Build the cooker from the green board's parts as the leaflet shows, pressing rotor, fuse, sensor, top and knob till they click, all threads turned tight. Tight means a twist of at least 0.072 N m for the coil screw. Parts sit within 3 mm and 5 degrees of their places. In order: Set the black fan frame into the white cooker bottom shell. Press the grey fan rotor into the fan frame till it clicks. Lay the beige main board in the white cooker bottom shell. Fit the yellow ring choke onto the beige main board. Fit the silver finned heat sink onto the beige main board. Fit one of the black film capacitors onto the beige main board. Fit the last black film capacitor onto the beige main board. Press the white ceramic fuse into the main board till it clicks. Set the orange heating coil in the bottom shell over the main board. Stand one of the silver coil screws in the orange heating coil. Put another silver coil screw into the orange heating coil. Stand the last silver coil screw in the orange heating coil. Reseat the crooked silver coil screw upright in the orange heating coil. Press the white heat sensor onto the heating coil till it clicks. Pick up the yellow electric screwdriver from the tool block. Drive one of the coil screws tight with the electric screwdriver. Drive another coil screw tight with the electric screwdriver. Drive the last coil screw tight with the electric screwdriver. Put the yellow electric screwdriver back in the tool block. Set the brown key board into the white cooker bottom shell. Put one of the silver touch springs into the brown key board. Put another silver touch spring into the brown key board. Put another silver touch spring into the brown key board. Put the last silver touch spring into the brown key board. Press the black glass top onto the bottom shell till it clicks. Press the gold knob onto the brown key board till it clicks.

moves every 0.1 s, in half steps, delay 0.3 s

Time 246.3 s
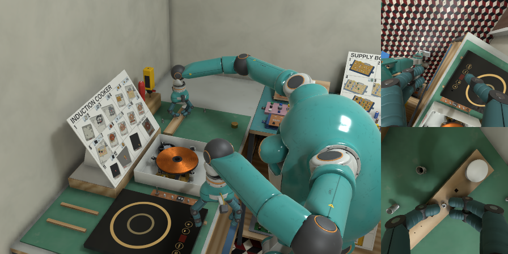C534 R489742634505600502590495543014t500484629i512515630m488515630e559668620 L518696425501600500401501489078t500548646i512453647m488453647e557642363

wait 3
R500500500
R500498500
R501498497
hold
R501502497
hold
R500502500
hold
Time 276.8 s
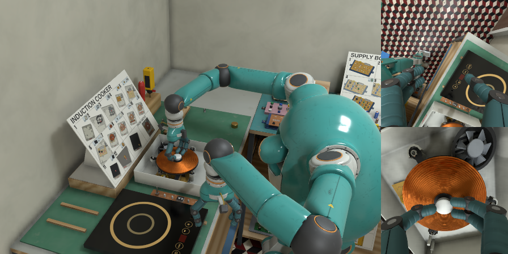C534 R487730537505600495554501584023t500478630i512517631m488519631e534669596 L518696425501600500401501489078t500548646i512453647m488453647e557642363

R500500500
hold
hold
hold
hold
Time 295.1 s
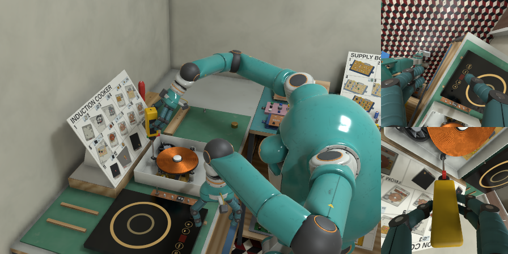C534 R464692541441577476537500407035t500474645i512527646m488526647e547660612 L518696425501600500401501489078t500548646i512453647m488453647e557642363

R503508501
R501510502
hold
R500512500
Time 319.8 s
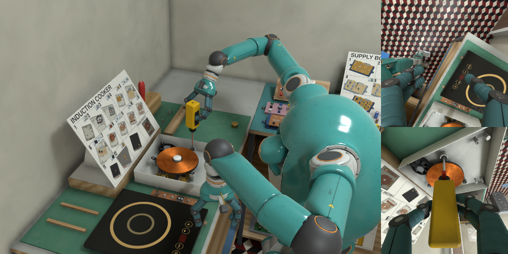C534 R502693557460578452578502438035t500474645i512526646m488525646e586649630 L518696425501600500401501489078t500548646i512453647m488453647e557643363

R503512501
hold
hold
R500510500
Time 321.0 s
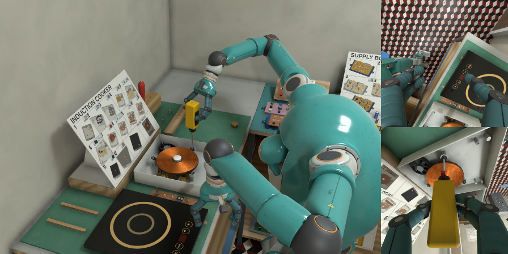C534 R502693556460578451579502439035t500473645i512525645m488525645e586649630 L518696425501600500401501489078t500548646i512453647m488453647e557643363

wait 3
R501506502499494498500
R501502502499486498500
R501498502501490497500
R499490503
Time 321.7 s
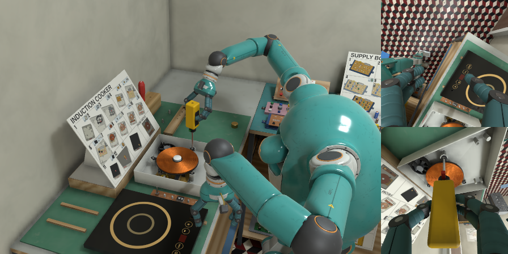C534 R503693556461577451580502440035t500473645i512525645m488525645e586649630 L518696425501600500401501489078t500548646i512453647m488453647e557642363

R497464508
R490438517498504501500
R477446549500518500500
R463468578500534500500
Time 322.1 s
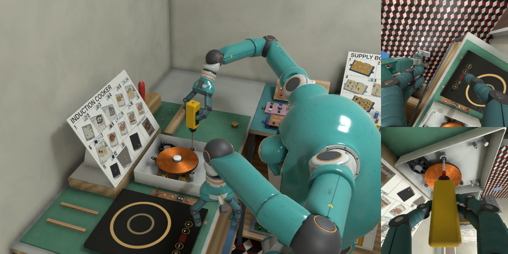C534 R502692557465578448584501445035t500474645i512526646m488525646e585651630 L518696425501600500401501489078t500548646i512453647m488453647e557643363

R454484593500540500500
R452492596500540500500
R450496597500538500500
R452496596500538500500
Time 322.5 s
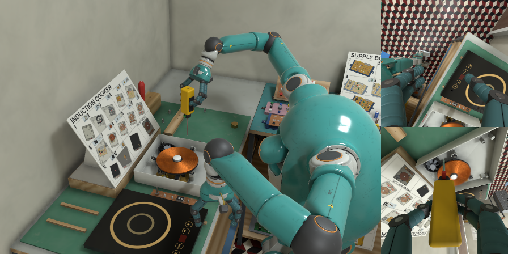C534 R496682569457578455574501432035t500474645i512526646m488525646e588647630 L518696425501600500401501489078t500548646i512453647m488453647e558642363

R452498596500538500500
R452496596501538502500
R452494596501538502500
R452494596500540500500
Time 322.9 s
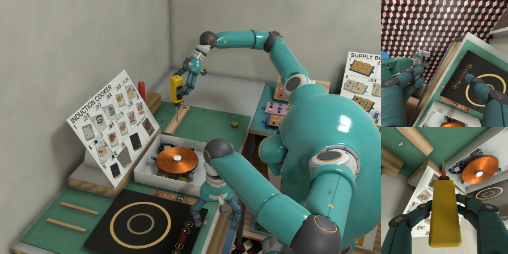C534 R485682590446578468552501414035t500474645i512526646m488525646e589646630 L518696425501600500401501489078t500548646i512453647m488453647e557642363

R452496596500540500500
R452496596500538500500
R452496596501538502500
R450496597501538502500
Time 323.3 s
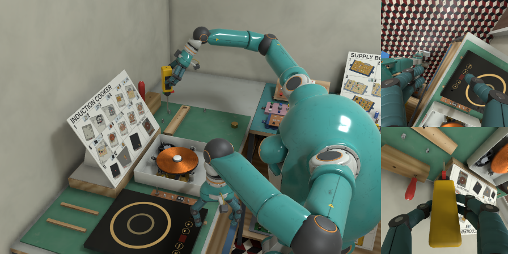C534 R473681614439578487522501402035t500474645i512526646m488525646e582650629 L518696425501600500401501489078t500548646i512453647m488453647e557642363

R450496597500540500500
R451496594500540500500
R453500589501538502500
R457502579501534502500
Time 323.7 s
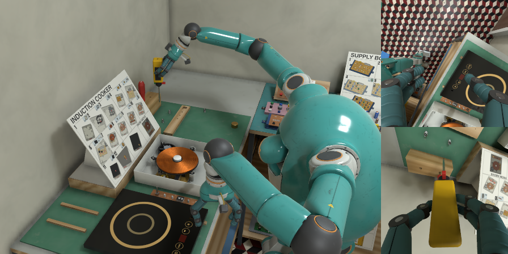C534 R464681633438578502497500400035t500474645i512526646m488525646e575653627 L518696425501600500401501489078t500548646i512453647m488453647e557642363

R472510553502522499500
R489514524
R497512508
R499504503501500502500
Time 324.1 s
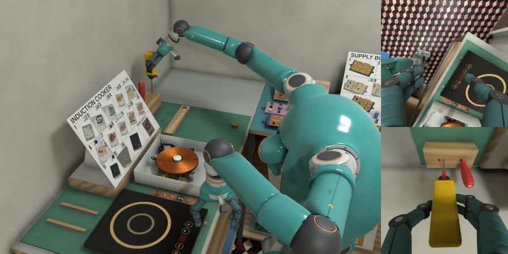C534 R454682652442579518471501404035t500474645i512526646m488526646e558655620 L518696425501600500401501489078t500548646i512453647m488453647e557642363

hold
hold
hold
hold
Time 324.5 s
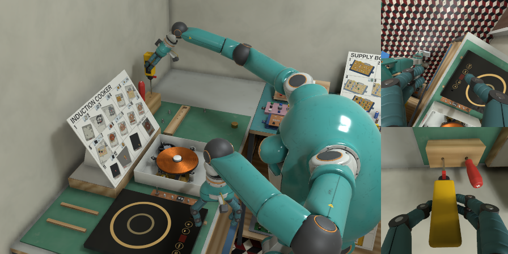C534 R453684653441579519470501405035t500474645i512526646m488526646e557656619 L518696425501600500401501489078t500548646i512453647m488453647e557642363

hold
R499500503
R496502506501500502500
R495502504
R497502503
R499506503
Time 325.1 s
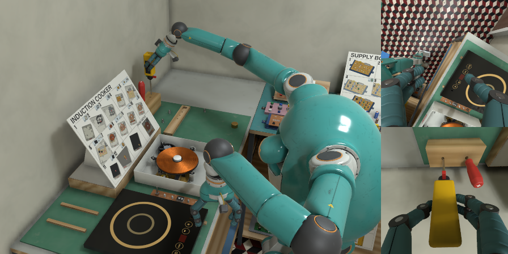C534 R453684654441579519470501405035t500474645i512526646m488526646e557656619 L518696425501600500401501489078t500548646i512453647m488453647e557642363

R499510503
R500512500
R500512500
R502512499
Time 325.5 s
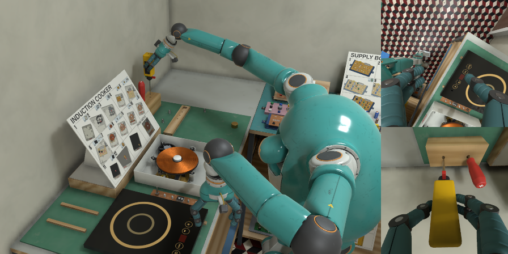C534 R452686654441578519470501405035t500474645i512526646m488526646e556657619 L518696425501600500401501489078t500548646i512453647m488453647e557642363

R502514499
R500522500
R500534500
R499544498
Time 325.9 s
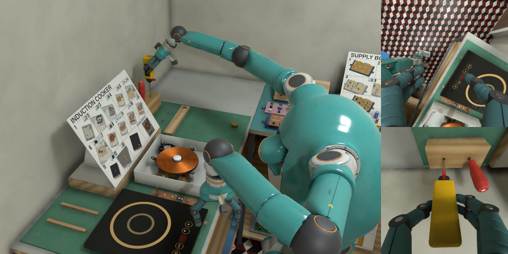C534 R452689654441578520470501405035t500474645i512526646m488526646e557658619 L518696425501600500401501489078t500548646i512453647m488453647e557642363

R502546499
R502540499
R502528499
R499518498
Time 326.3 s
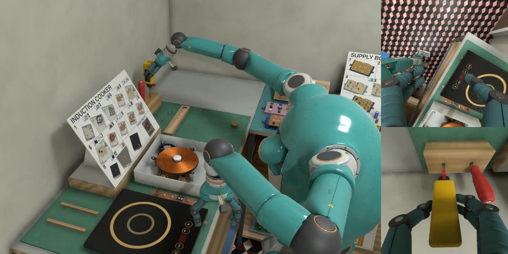C534 R452697654441578520470501405035t500474645i512526646m488526646e558661620 L518696425501600500401501489078t500548646i512453647m488453647e557642363

R500514500
R500508500
hold
hold
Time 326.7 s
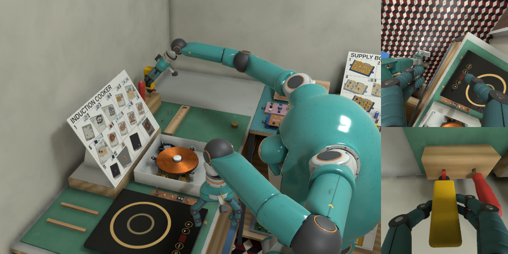C534 R452704654441578520470501405035t500474645i512526646m488526646e559664620 L518696425501600500401501489078t500548646i512453647m488453647e557642363

Rt500530486i500477492m500477492 L489506526500504500500t500496500i500504500m500504500
Rt500511497i500492498m500492498 L476514556500510500500t500488500i500512500m500512500
R500500500t500499500i500501500m500501500 L464522580500516500500i500512500
Rt500498500i500502500m500502500 L459526593500518500500t500495500i500505500m500505500
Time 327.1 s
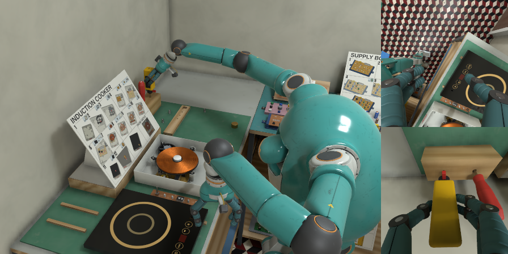C534 R452704654441578520470501405035t500474645i512526646m488526646e559665620 L517696426501600500401501489078t500548646i512453647m488453647e557642363

R504496498t500497500i500503500m500503500 L458528602500518500500t500496500i500504500m500504500
R507492497t500497500i500504500m500503500 L455528606501518502500t500492499i500506499m500506499
R514484496t500487500i500511500m500512500 L455526606501520502500t500497500i500502500m500502500e424522593
R521476493i500511500 L455526604501520502500t500490498i500508499m500508499e434518595
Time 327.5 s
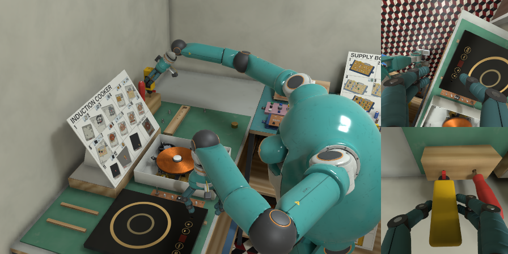C534 R452704654441578520470501405040t500471645i512529646m488528646e559665620 L510701443501600500400501501058t500538646i512463647m488463647e540649373

R528466490 L455526604501520502500t500502500i500499500m500499500e443518598
R533464486501496497500t500496500m500505500 L456530603501520502500
R539470469508486492500 L455530604502520504500
R547492448513474484500e546470517 L459540598501518502500
